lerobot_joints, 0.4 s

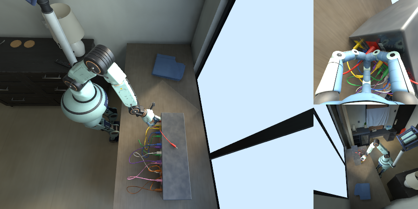R joints 36 32 125 -40 -20 84, 448 -282 164, 55 -18 -81, 13 -95 30, 0, tips 0 -7 133, 5 4 129, -7 8 134. Torso joints 315. Base. Camera 324 -648 1208, 13 43 -89, 98 -20 5
{"j1.pos": 36.4, "j2.pos": 32.5, "j3.pos": 125.1, "j4.pos": -40.3, "j5.pos": -20.3, "j6.pos": 84.3, "grip.pos": 0, "thumb_x.pos": 0.0, "thumb_y.pos": -7.3, "thumb_z.pos": 133.1, "index_x.pos": 5.3, "index_y.pos": 4.0, "index_z.pos": 129.4, "middle_x.pos": -6.8, "middle_y.pos": 7.9, "middle_z.pos": 134.3, "t1.pos": 314.9, "forward.pos": 0.0, "left.pos": 0.0, "turn_left.pos": 0.0}

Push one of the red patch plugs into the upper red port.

{"j1.pos": 36.5, "j2.pos": 32.5, "j3.pos": 125.2, "j4.pos": -39.6, "j5.pos": -20.8, "j6.pos": 83.5, "grip.pos": 12, "thumb_x.pos": 0.0, "thumb_y.pos": 13.5, "thumb_z.pos": 115.7, "index_x.pos": -13.1, "index_y.pos": -7.3, "index_z.pos": 110.0, "middle_x.pos": 18.3, "middle_y.pos": -10.4, "middle_z.pos": 105.5, "t1.pos": 315.2, "forward.pos": 0.1, "left.pos": -0.1, "turn_left.pos": 0.0}
